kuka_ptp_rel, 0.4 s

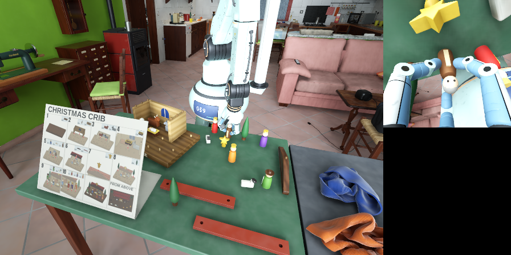R joints -42 39 142 4 14 160, 136 162 43, -28 -15 -95, -49 -83 27, 23, tips 0 -19 146, 17 10 146, -18 9 146. Torso joints 311. Base. Camera 899 433 559, -71 -45 -54, -54 84 0

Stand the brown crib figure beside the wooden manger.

PTP_REL {A1 1.26, A2 -6.72, A3 0.55, A4 -2.09, A5 6.16, A6 0.87}
GRIP(8.2)
